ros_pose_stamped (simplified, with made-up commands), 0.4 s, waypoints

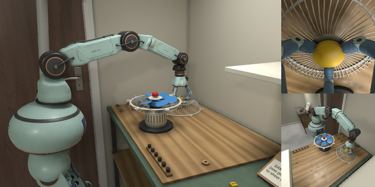R 670 92 71, -1 -2 -100, 6 -100 2, 42, tips 0 -29 134, 26 15 132, -24 15 132. Base. Camera 18 -1115 494, 31 91 -27, 94 -33 -3
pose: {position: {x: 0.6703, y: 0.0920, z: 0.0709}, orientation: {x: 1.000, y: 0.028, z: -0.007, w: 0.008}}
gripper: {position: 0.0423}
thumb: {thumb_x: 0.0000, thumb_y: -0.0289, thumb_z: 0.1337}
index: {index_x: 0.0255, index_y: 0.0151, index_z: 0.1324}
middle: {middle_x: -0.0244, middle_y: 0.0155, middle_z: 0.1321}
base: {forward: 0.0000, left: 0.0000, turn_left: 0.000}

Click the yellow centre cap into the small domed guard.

pose: {position: {x: 0.6704, y: 0.0912, z: 0.0643}, orientation: {x: 1.000, y: 0.028, z: -0.006, w: 0.004}}
gripper: {position: 0.0273}
thumb: {thumb_x: 0.0000, thumb_y: -0.0139, thumb_z: 0.1264}
index: {index_x: 0.0035, index_y: 0.0052, index_z: 0.1204}
middle: {middle_x: -0.0047, middle_y: 0.0044, middle_z: 0.1209}
base: {forward: 0.0000, left: 0.0006, turn_left: 0.000}
